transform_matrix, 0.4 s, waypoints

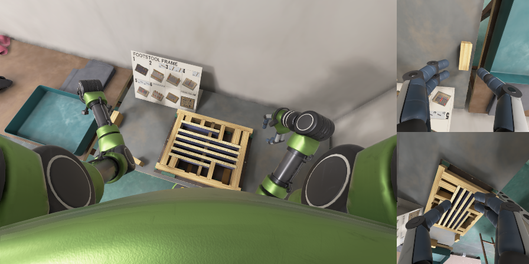R 343 -291 1110, -1 7 -100, -96 -28 -1, 42, tips 0 -31 145, 12 29 147, -12 29 147. L 527 507 963, -1 0 -100, 28 96 0, 51, tips 0 35 146, 12 -34 147, -12 -33 147. Base. Head 0 69. Camera 89 1 1778, 36 0 -93, 0 -100 0
right matrix: 0.280 -0.960 -0.011 0.343 -0.957 -0.280 0.069 -0.291 -0.070 -0.009 -0.998 1.110; gripper: 0.042; thumb: 0.000 -0.031 0.145; index: 0.012 0.029 0.147; middle: -0.012 0.029 0.147
left matrix: -0.961 0.277 -0.006 0.527 0.277 0.961 -0.002 0.507 0.005 -0.004 -1.000 0.963; gripper: 0.051; thumb: 0.000 0.035 0.146; index: 0.012 -0.034 0.147; middle: -0.012 -0.033 0.147
base: 0.000 0.000 0.000
head: -0.002 1.201

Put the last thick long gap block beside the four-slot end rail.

right matrix: -0.008 -1.000 0.004 0.306 -1.000 0.008 0.001 -0.410 -0.001 -0.004 -1.000 1.121; gripper: 0.043; thumb: 0.000 -0.031 0.146
left matrix: -0.959 0.283 0.001 0.539 0.283 0.959 -0.005 0.512 -0.002 -0.005 -1.000 0.906
